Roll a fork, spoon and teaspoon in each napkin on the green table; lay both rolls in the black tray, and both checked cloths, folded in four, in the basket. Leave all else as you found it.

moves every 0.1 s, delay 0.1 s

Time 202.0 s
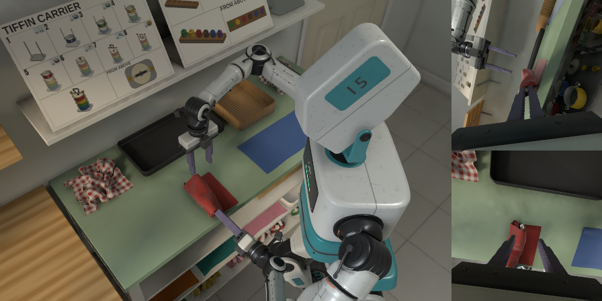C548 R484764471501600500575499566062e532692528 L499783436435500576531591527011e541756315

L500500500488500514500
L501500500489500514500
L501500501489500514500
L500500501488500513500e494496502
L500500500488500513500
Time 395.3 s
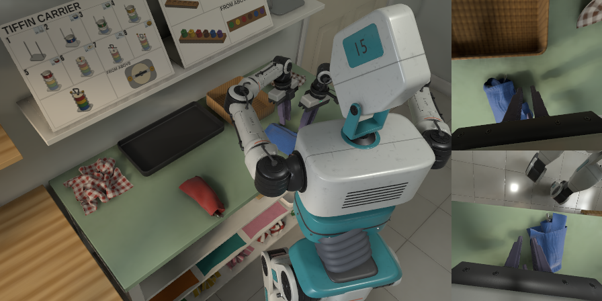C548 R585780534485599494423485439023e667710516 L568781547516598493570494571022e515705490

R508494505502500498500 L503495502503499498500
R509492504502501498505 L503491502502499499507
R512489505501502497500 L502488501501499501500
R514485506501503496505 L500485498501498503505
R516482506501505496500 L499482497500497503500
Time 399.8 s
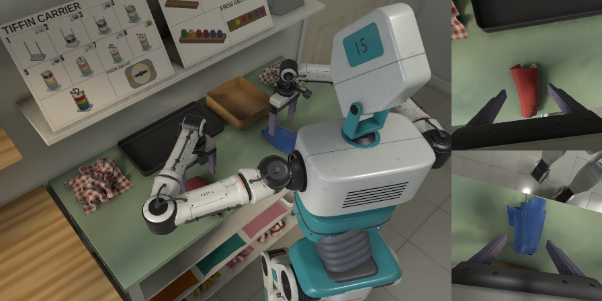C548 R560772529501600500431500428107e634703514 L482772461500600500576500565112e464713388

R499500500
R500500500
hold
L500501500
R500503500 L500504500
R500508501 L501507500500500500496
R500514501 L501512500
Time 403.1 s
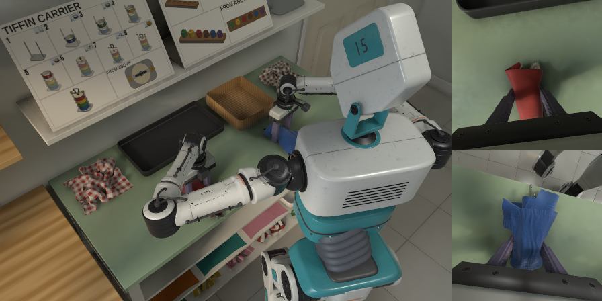C548 R562789532500600500431500428063e634712514 L481789459500600500576500565063e465712386

R501501501500500500490
R502501502500500500490 L499500499
R502501502500500500490 L498500499500500500490
R502501502500500500490 L498500499500500500490
R501501501500500500490 L499500499500500500490
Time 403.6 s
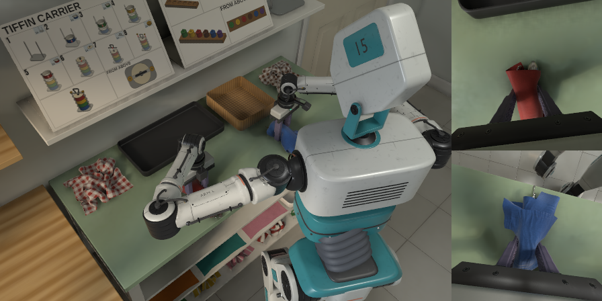C548 R563789533500600500431500428040e635712514 L480789458500600500576499565053e465713385

R501501501500500500490 L500500500500500500490
R501501501500500500490 L500501500500500500490
hold
R500501500500500500503
hold
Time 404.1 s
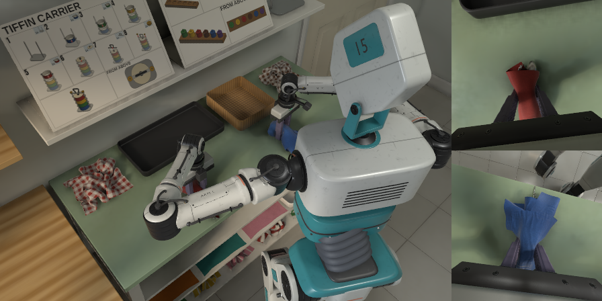C548 R563789533500600500431500428031e635712514 L480789458500600500576499565043e465713384

hold
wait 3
R500501500500500500497 L500500501500500500497
hold
hold
L500500500500500500497
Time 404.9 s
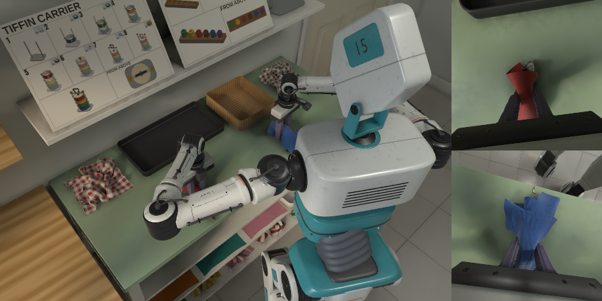C548 R563789533500600500431500428033e635712514 L480789458500600500576499565031e465713385

R500501500500500500497
L500500500500500500497
R500501500500500500497
L500501500499500500497
R500501500500500500497
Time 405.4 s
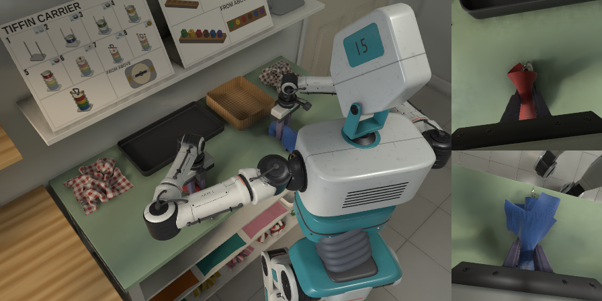C548 R563789533500600500431500428027e635712515 L480789458500600500576499565026e465713385

L500501500500500500497
R499501500500500500497
hold
R499501500500500500497
hold
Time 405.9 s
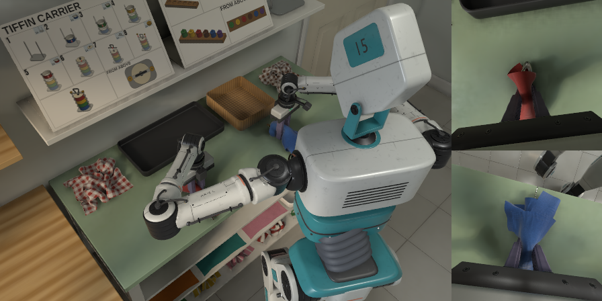C548 R563789533500600500431500428021e635712514 L480789458500600500576500565025e465713385

R500501500500500500497
hold
R500501500500500500497
hold
hold
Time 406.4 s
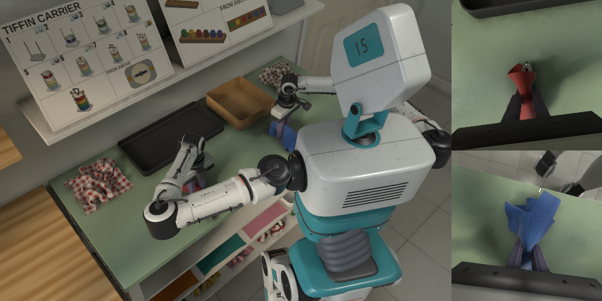C548 R563789533500600500431500428019e635712514 L480789458500600500576500565025e465713385

hold
R500500500500500500497 L500500500500500500497
R500498500 L500499500
R500496500500500500497 L500497500
R499494500500500500497 L500495500500500500497
R499493500500500500497 L500494500500500500497
R500493500500500500497 L500493500500500500497e501505500
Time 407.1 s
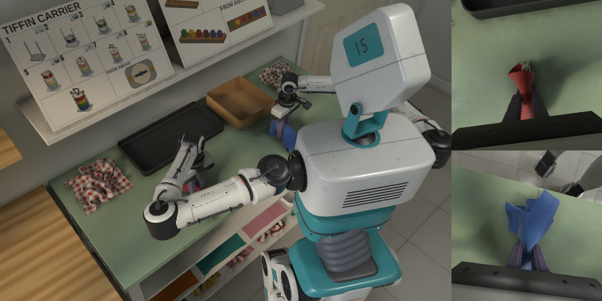C548 R563788533500600500431500428018e635711515 L480787458500600500576500565022e465713385

R500492500500500500497 L500492501e500503500
R500491500500500500497 L500492501500500500497e500502501
R499489499 L500490500500499500500e500500501
R500487499 L500487501500498500497e499499501
R500485499500501500500 L500485501499497500500e498499502
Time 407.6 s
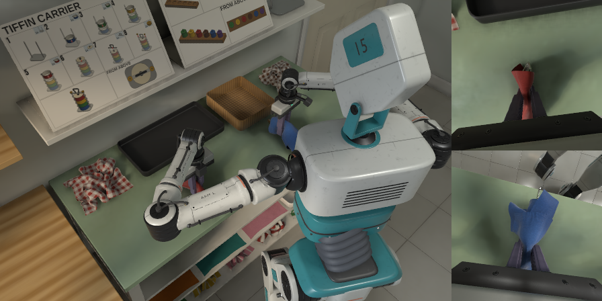C548 R563783533500600500431500428018e636709515 L480783458500600500575499566018e466714384

R499483500 L499484502500497500497e499500503
R499483499500501500500 L499483502500497500500e499500502
R499484498 L500483501500497500497
R499484499500501500500 L500484501500497500500
R499486499 L500486501500497500497
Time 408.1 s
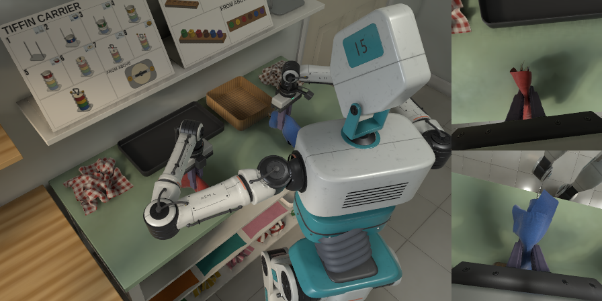C548 R563775533500600500430500429018e636704515 L480774459500600500571499570015e465714385

R499489499499501500497 L500489501500498500500
R500493499 L500493501500498500497
L500497501500499500497
R500499500 L500499500499500500497
L500500500499500500497
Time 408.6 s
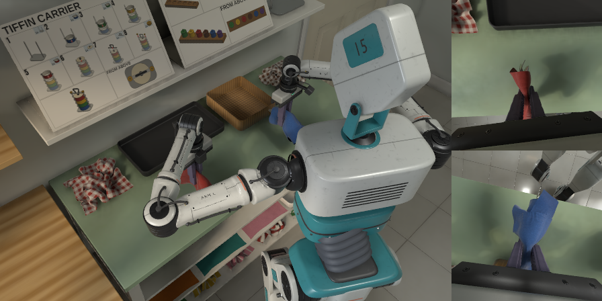C548 R562770532500600500429500430018e635702515 L480769460500600500569499573014e465713387

L500500500500500500500
hold
hold
hold
hold
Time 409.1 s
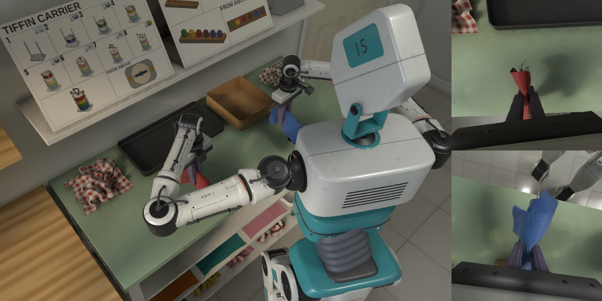C548 R562770532500600500429500430018e635702515 L480769460500600500569500573014e464713387

hold
hold
hold
hold
hold
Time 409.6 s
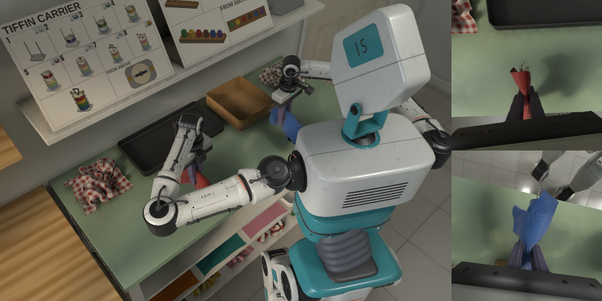C548 R562770532500600500429500430018e635702515 L480769460500600500569500573014e464713387

hold
hold
hold
hold
hold
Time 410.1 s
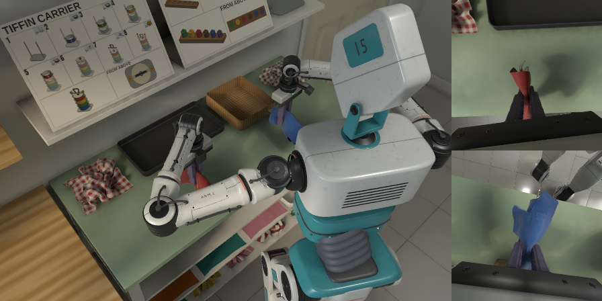C548 R562770532500600500429500430018e635702515 L480769460500600500569500573014e464713387

hold
hold
hold
hold
hold
hold
hold
hold
hold
hold
hold
L500499500500500500497
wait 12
L499499502501498500500
L497498505501496501500
L495496509502494502500
L493494513503491502500
L491492516504488502500
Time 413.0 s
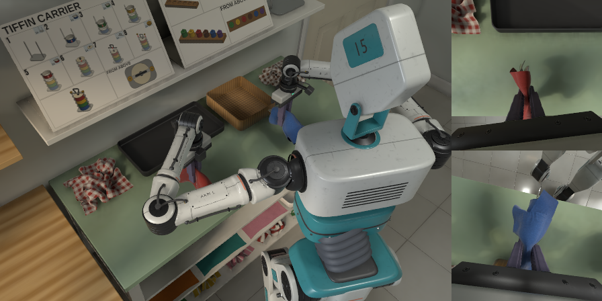C548 R562770532500600500429500430018e635702515 L479768462499600502565499576014e464713388

L490491518505487502500
L490491519505486503500
L489492520505486503497
L489492520506486503500
L490493519506486502500
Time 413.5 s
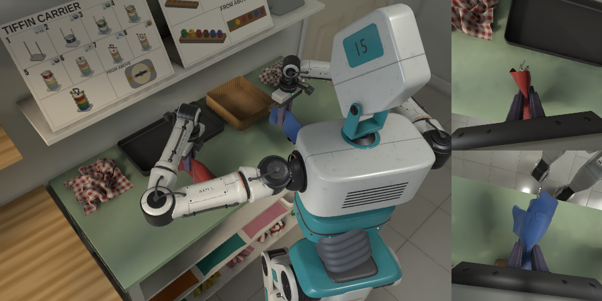C548 R562770532500600500429500430018e635702515 L473764472493599509544495590014e462710393

L490494519506487502497
L490496520507487502500
L489498521508487501500
L490499520508487501497
L490500520508487501500
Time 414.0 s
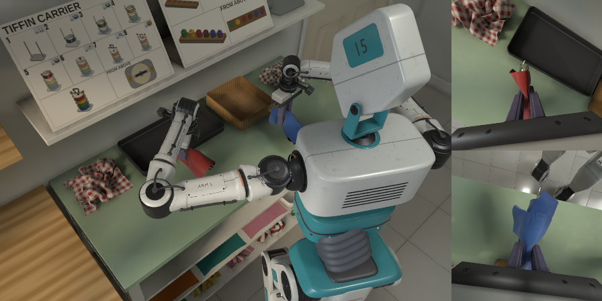C548 R562770532500600500429500430018e635702515 L467762483487597519520484597014e461708397

L490500520509487501500
L490499520509488501500
L490499520508488501497
L490499520508487501497
L490499520509487501500
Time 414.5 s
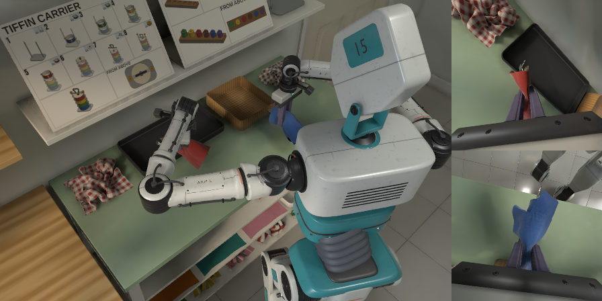C548 R562770532500600500429500430018e635702515 L462762494480593530496469595014e460707401

L490499520509488501500
L489499520508488500500
L489500520508487500500
L489500521509488501497
L488501523509489501500
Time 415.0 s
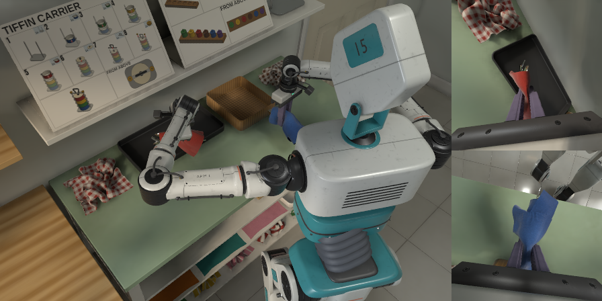C548 R562770532500600500429500430018e635702515 L456762505471588538474455585014e459706407

L486502524509490501500
Re500500499 L484503526509491501500e499494516
L483504527509492501497
L483503528510493501500
L483505528509493500500
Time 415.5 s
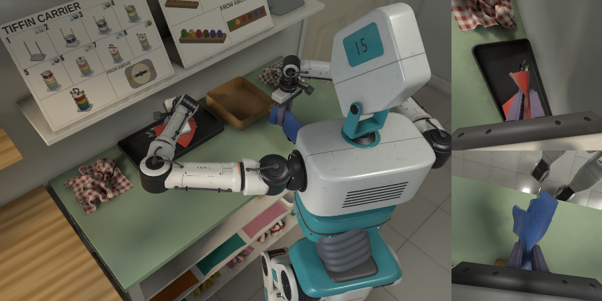C548 R562770532500600500429500430018e635702515 L448763519462580546460441570013e459703415

L483505527508494500500
L484505525508495501500
L486507521506496501500e502498516
L487508518504497501497
L488508515503498501500
